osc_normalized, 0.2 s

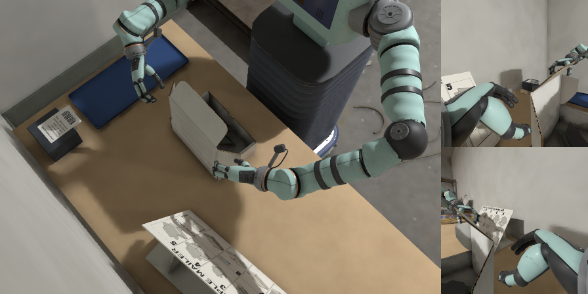R 515 -146 1007, -15 69 -70, 87 43 23, 44, tips 13 12 104, 17 68 105, 4 68 105. L 514 154 1007, -15 -69 -70, -88 43 -23, 44, tips 13 -11 104, 18 -68 105, 4 -68 105. Base. Camera 853 487 2194, -28 -29 -92, -74 67 1

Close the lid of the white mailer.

[-0.028, 0.053, -0.023, -0.003, -0.013, -0.021, -0.09, 0.000, 0.000, 0.000, 0.000, 0.000, 0.000, 0.000, 0.000, 0.000, -0.005, -0.055, -0.023, -0.002, -0.013, -0.021, -0.09, 0.000, 0.000, 0.000, 0.000, 0.000, 0.000, 0.000, 0.000, 0.000, 0.000, 0.000, 0.000]
